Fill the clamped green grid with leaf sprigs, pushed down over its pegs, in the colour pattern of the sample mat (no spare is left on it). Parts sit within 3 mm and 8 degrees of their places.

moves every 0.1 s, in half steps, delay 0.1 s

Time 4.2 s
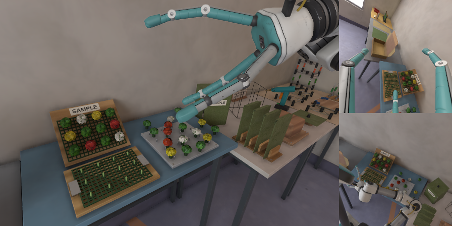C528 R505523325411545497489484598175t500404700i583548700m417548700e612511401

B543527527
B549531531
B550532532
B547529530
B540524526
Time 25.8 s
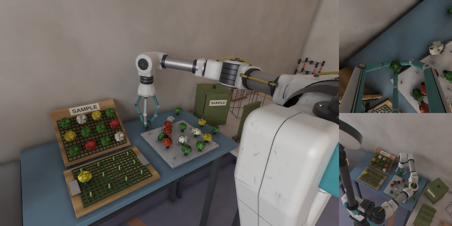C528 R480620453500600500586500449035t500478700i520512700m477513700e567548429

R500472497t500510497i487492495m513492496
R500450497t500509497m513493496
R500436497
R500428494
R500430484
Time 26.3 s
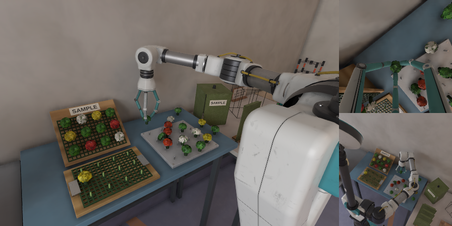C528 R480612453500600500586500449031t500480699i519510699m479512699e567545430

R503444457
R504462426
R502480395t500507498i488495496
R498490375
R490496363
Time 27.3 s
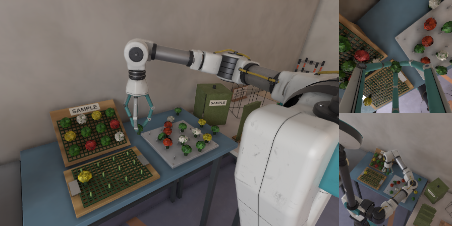C528 R474603408500600500586501449030t500480698i517511698m480512699e560542427

R426498384
R416498392
R407498400
R400498407
R394500415
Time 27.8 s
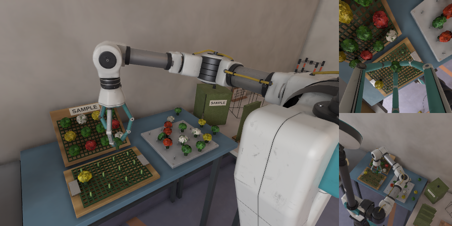C528 R457603387501600500586499449029t500480698i517510698m480512699e542542418

R390502422
R397514436
R410526448
R438536467
R463536481
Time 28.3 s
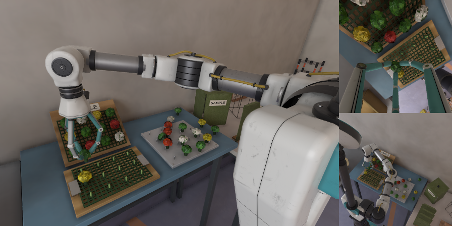C528 R434607372501600500586499449029t500480698i517510698m480512698e519541397

R485526492
R495514496
R500506497
hold
Ri491494498m510493497
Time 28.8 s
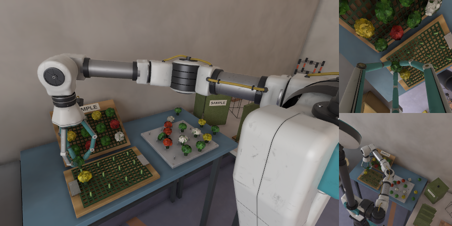C528 R432611371500600500586500449029t500480698i517510698m480512698e518543395

hold
hold
hold
hold
R503498500
hold
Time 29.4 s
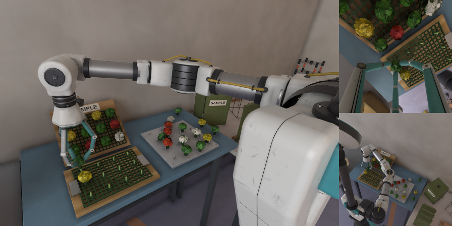C528 R432611371500600500586500449030t500480698i518510699m480511699e518543395

R503498500
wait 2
R502500501
R505502504
R505506504
R503510503i490494497m510492497
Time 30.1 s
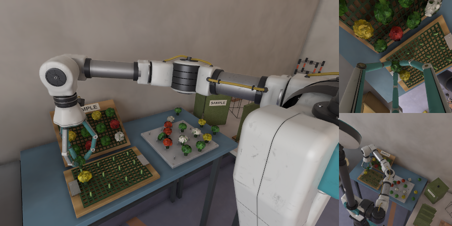C528 R433612372500600500586500449030t500480698i518510699m480511699e519543396

R501510498
R500508497
R500504497
hold
hold
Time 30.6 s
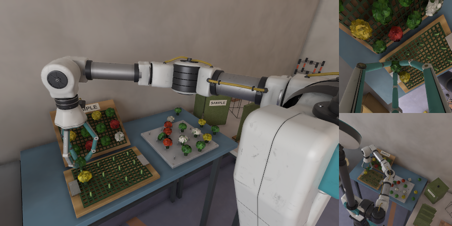C528 R433613372500600500586500449029t500480698i518509699m480511699e519544396

R501496498
R501490498
R498488499i490495497m512493496
R497488500
R498494499
R498500499
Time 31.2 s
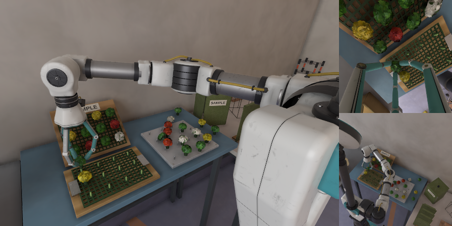C528 R432612373500600500586500449029t500480698i518510699m480511699e519543396

R500504497
R500508497
R501508498
R501508498
hold
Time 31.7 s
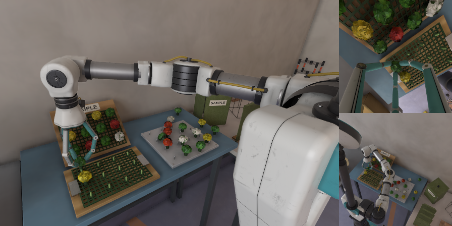C528 R432613373500600500586500449029t500480698i518510699m480511699e519544396

hold
hold
R501502498t500510498i486492496m515491495
R501506498t500520494i474485489m527484489
R501512498t500530488i463479481m538477481
R501518498i463479481
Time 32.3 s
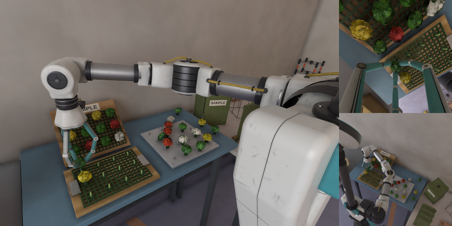C528 R432614373500600500586500449027t500480698i517509699m481510698e519544396

R501526498
R503530500t500527490i464478482
R503534500
R502538501t500529489i463479481m537479483
R500536500
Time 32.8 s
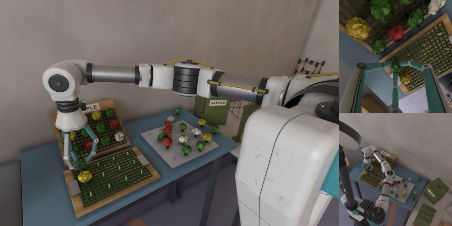C528 R433616372499600500586500449027t500481697i516509698m481510697e519546396

R501528498
R501526498
hold
hold
R503518500
R503510500
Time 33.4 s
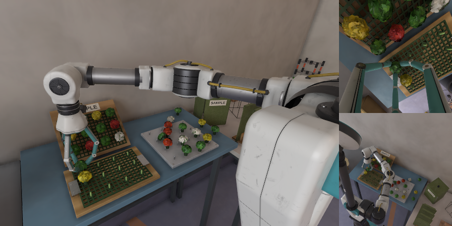C528 R432618373499600500586500449029t500480697i517510698m479511698e519546395

R503504500
R501498498t500523492i471482487m530483488
R501496498t500508498i490494497m511494497
Rt500499500i500499500m501500500
R501496498t500499500i501500500m500501500
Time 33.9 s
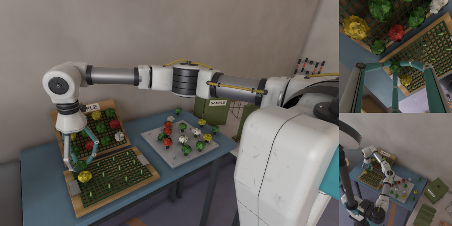C528 R432617373500600500586500449031t500480698i518511699m478512698e519546395

R501496496t500499500m499500500
R501494496t500499500i501500500m499501500
R500494494t500498499i501501499m499501499
R500494494t500498499
R500494494t500499500
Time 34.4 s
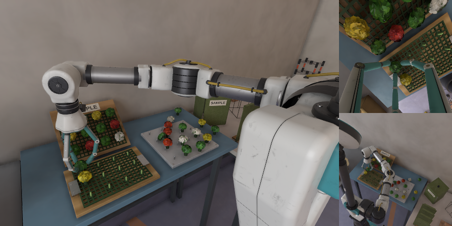C528 R432616372500600500586500449038t500476697i521513698m476513698e519546396

R501488496m501499500
R501478496
R500466497i501500500
R501456498t500495501i505502501m497502501e500488500
R511458502500498500500t500493501i506503501m496503501
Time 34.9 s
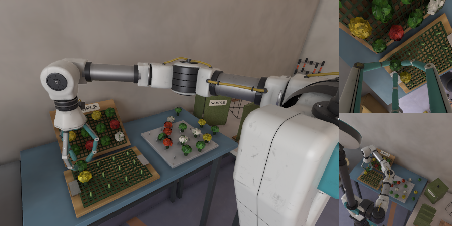C528 R432612372500600500586500449038t500475698i521513698m476513698e518543396

R529464507500494500500t500494501i505503501m496503501
R556478518500490500500t500497501i503501501m498502501
R582488524500486500500
R607496533500484500500
R620498536500480500500
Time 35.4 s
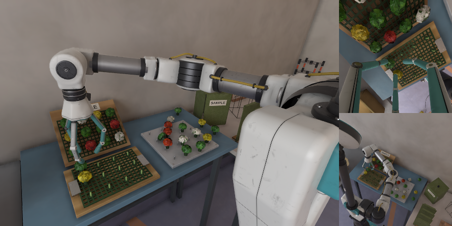C528 R440607375500600500589500454052t500468699i528516700m472516699e525543403

R624498537500480497500
R626498539500480497500
R624500537500480497500
R624500537498480499500
R624498537498480499500
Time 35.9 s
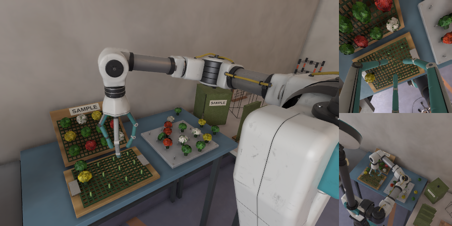C528 R467607383499600500594501467052t500468700i528516700m472516699e547545421

R624498537500480497500
R624498537500480497500
R623498536500480497500
R621498537500482497500
R621500537500482497500
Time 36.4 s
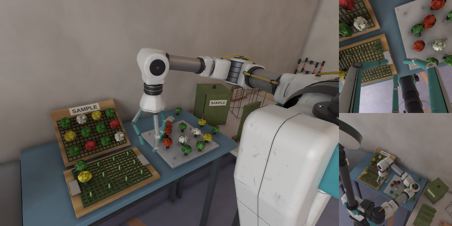C528 R494607392499600500598501482052t500468700i528516700m472516699e573546431

R618504535501482498500
R613508532500482500500
R592512525500484500500
R569516521500486497500
R540514512
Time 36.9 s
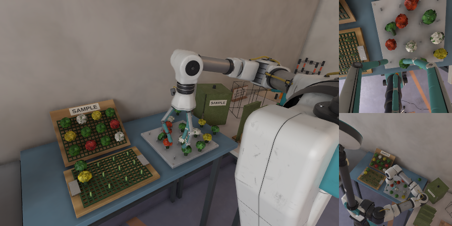C528 R521609400499600500600501496052t500468700i528516700m472516699e604547434

R520508504
hold
R500500497500500500500
hold
hold
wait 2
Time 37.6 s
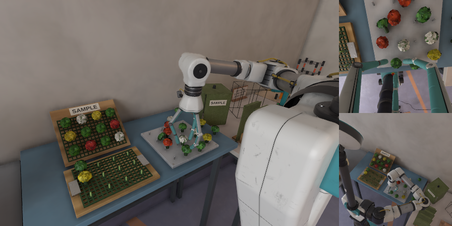C528 R525611402500600500600500499052t500468700i528516700m472516699e607548433

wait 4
R500504497
R500510497
R501518498
R501522498
R501524498
R500522497t500503500i497498500m502499500
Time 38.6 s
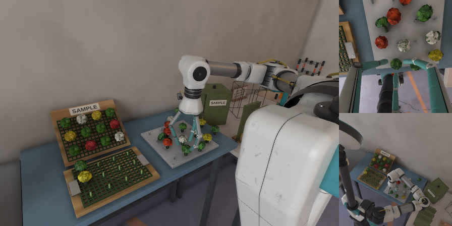C528 R525614402500600500600500499052t500468700i528516700m472516699e607550433

R500518497t500505500i495497500m504498500
R500512497t500505500m504498500
Rt500505500i495497500m504498500
Rt500505500i495497500m504497500
Rt500505500i495497500m504497500
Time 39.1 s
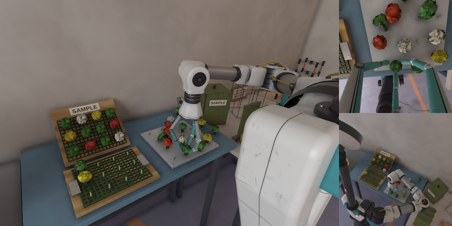C528 R525617402500600500600500499040t500474699i523513700m476514699e608551433

Rt500505500i499500500m501500500
Rt500504499i495497498m505498499
Rt500507497i489494496m511494496
R500486497t500508497i486491495m514491495
R500472497t500505498i491495497m509494497
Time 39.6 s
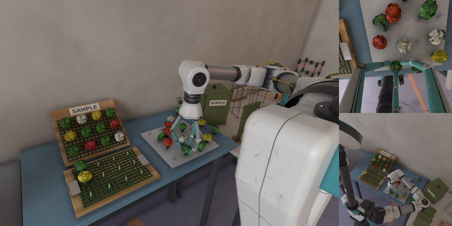C528 R525617402500600500600500499033t500478699i519511699m479513699e608551433

R498452496t500505499i492496498m508495498
R498442496
R491438492
R482442487
R458460469
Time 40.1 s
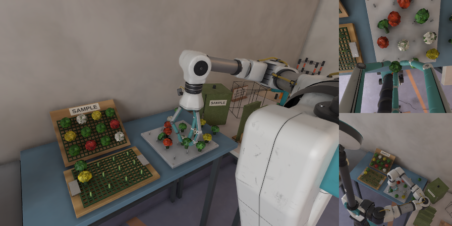C528 R525607401500600500600500499032t500478699i519511699m479512699e607547433

R433478449
R408492432e384494499
R393496422
R388496418
R387498417
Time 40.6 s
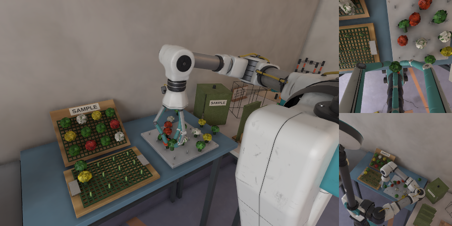C528 R505603388500600500600500499031t500479699i518510699m479512699e579545433

R387498417
R387498417
R387498417
R387498417
R387498417
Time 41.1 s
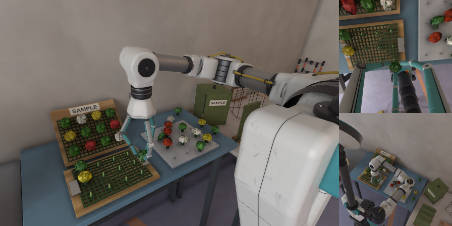C528 R480603371501600500600499499031t500479699i518510699m480511699e550544423

R387498417
R388500418
R391502421t500506499i492495498m509496498
R405512430t500507498i490495497m510496497
R421524441i489494497m511495497
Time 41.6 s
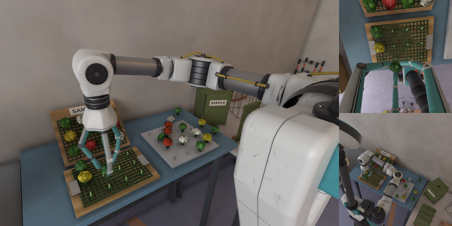C528 R456604354501600500600499499031t500479699i518510699m480512699e527542405

R445534460t500507498
R467536477t500503499i493496498m507496498
R488528489
R497518495
Rt500504499i493497498
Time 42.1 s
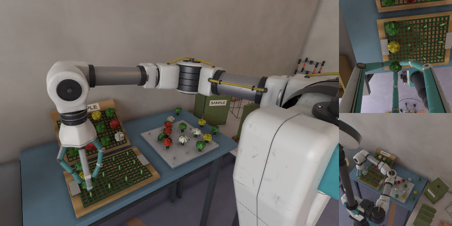C528 R449610348500600500600500499031t500479699i518510699m480512699e521545399

hold
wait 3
R501498498
R503498500
hold
hold
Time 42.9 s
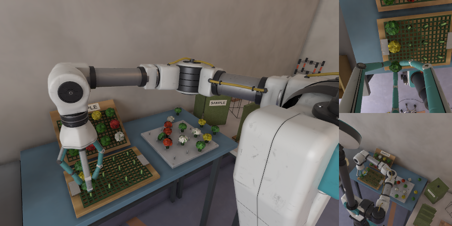C528 R449611348500600500600500499031t500479699i518510699m480512699e522545399

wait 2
R500500500
R500504503
R500508503
R502510501
R501510498
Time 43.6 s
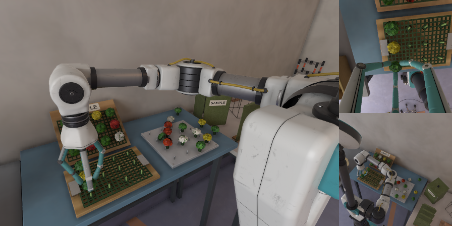C528 R449612349500600500600500499031t500479699i518510699m480512699e522546400

R501508498
hold
R500502497
hold
hold
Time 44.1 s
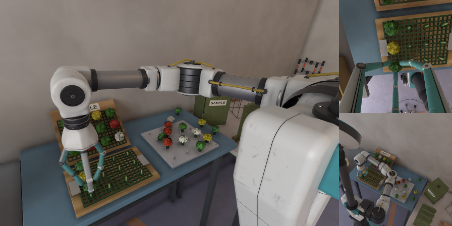C528 R449613349500600500600500499031t500479699i518510699m480512699e522546400

R501504498t500510497i486492495m514492495
R501508498t500519494i474486489m525485490
R501514498t500528489i463480482m536479483
R501518498t500529489i462479482m538478482
R501524498i464480482m538478481
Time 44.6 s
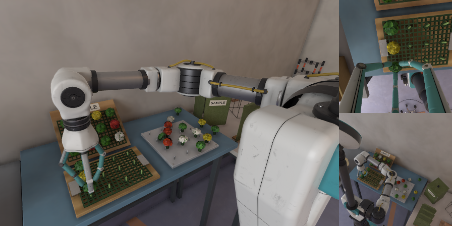C528 R449615349500600500600500499025t500483697i515509698m481511698e522547400

R501528498t500525491
R501534498
R501532498
R501528498
R501528498t500528489i463479482m538478482
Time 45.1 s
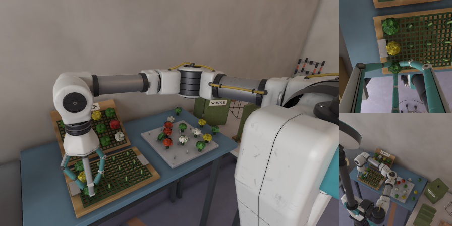C528 R449617349499600500600501499027t500481697i516509698m481511698e522549400

hold
hold
hold
R501518498
R500510497
R500504497
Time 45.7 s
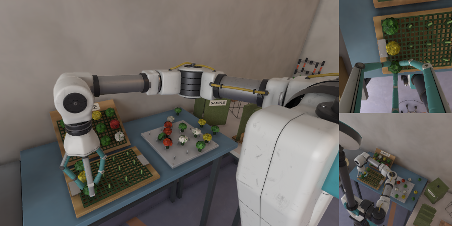C528 R449618349499600499600501499029t500479697i517508698m480511698e522549400

R500498497t500523493i471484488m530483488
Rt500508498i490494497m511493497
R503498497t500499500i500499500m500499500
R503496497i501500500m500499500
Rt500499500i501500500m500500499
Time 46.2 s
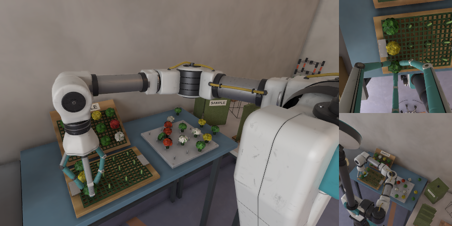C528 R449617349500600500600500499033t500477698i519509698m478513699e522548400

R501496496t500499499i501501499m499500499
R501496496
R501494496
R501492496
R501486496t500501500m501500500
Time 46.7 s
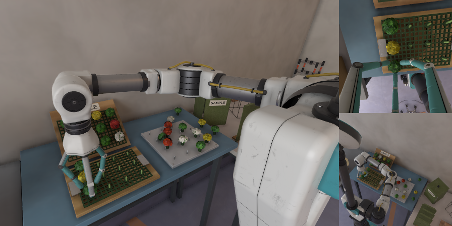C528 R449617349500600500600500499038t500475697i521510698m476513698e522548400

R500478497
R500464497i501501501
R503456500t500495502i506504501m496502501
R510458506t500494502i507505501m495503501
R524466521500502500500t500494502m496503501
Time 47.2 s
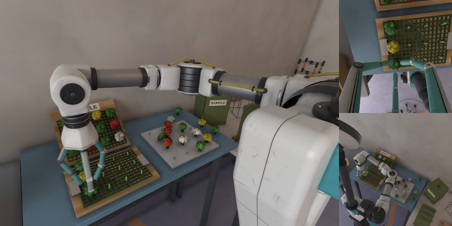C528 R449611349500600500600500499039t500474697i522512698m476513698e522545400

R547478544500504500500
R569490564i501501501
R587496579500506500500t500499500
R595500586500506500500
R597498590501508498500
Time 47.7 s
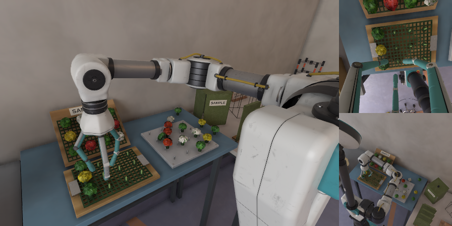C528 R462607361499600500600501496051t500468699i528516700m473516699e537544414

R597500590500506497500
R597498590500506497500
R597500590500506497500
R597498590501506498500
R598498589501506498500
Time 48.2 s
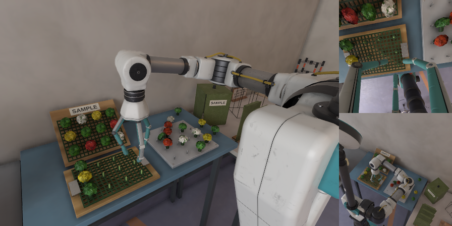C528 R483607381499600500600501491051t500468699i528516700m473516699e562544428

R597498590501506498500
R597498590500508497500
R597498590
R595500589500506500500
R594502587500506500500
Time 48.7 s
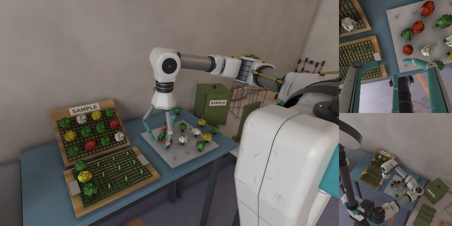C528 R505607401500600500599500487051t500468699i528516700m473516699e590545434

R589508581500506500500
R574512567501506498500
R556516552
R532512531
R517508515501502498500
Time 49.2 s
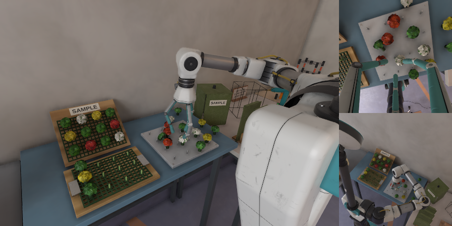C528 R522609417499600500598501483051t500468699i528516700m473516699e609546433

hold
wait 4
R498498496
hold
R498498496
R498498496
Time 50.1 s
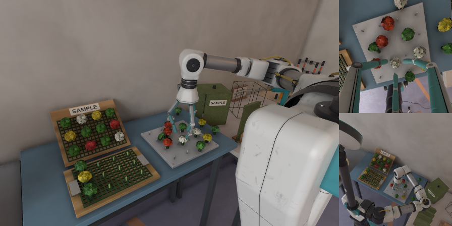C528 R523610418500600500598500482051t500468699i528516700m473516699e610546433

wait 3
R500504497
R500510500
R500520500
R500524500
R501524498
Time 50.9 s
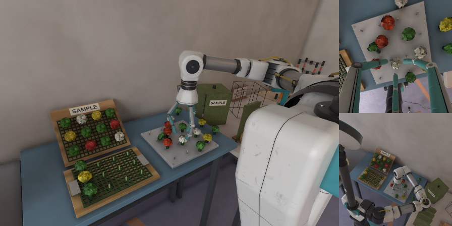C528 R523613418500600500598500482051t500468699i528516700m473516699e610547433

R500522497t500502500i497499500m502499500
R500516497t500504500i495498500m504498500
R500512497t500505500i495498500
Rt500504500i495497500m503498500
Rt500504500i496497500m503498500
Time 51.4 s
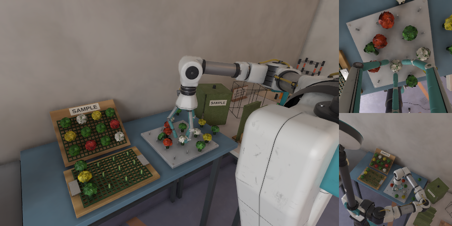C528 R523617419500600500598500482043t500472699i524514700m476514699e610549433

Rt500504500i496497500m503498500
Rt500504500i495497500m503498500
Rt500500501i499500500m500500501
Rt500504499i494497498m505497499
R500488497t500508497i489494496m511494496
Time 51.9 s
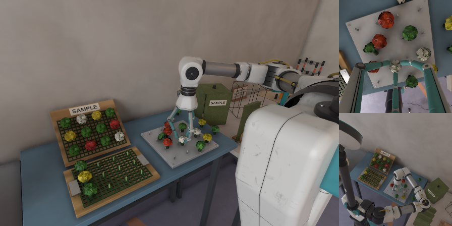C528 R523617419500600500598500482036t500475700i520512700m478513700e610549433

R500474497t500507498i492495497m509495497
R498454496
R498442496
R494436495i492494498
R484442491i492494497
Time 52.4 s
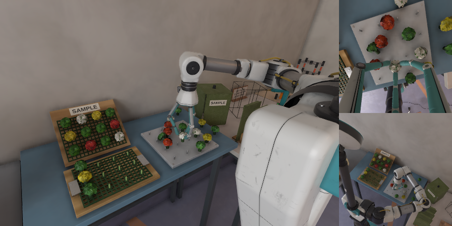C528 R523611418500600500598500482033t500477699i518511699m479512699e610547433

R460458478m509495497
R434474466t500506498
R408488451
R390494443t500507498i491496498
R381498438
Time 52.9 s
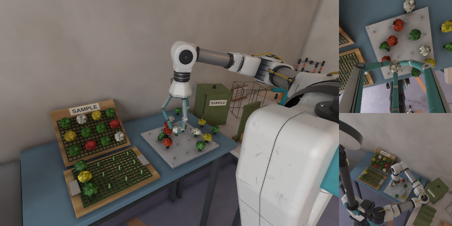C528 R511603413500600500598500482032t500477699i518510699m480512699e592544434

R380498437i491496497m509495497
R380498437i491495497m510495497
R380498437
R380498437m510495497
R381498438t500507498i490495497
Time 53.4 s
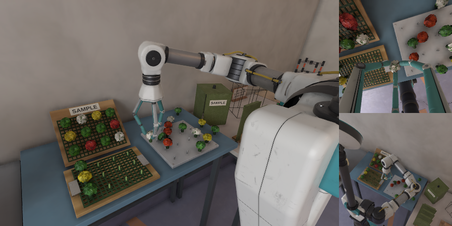C528 R487603401501600500598499482031t500478699i518510699m480511698e569543430

R381498438m511494497
R381498438i490494497
R381500438
R384502441
R400512447
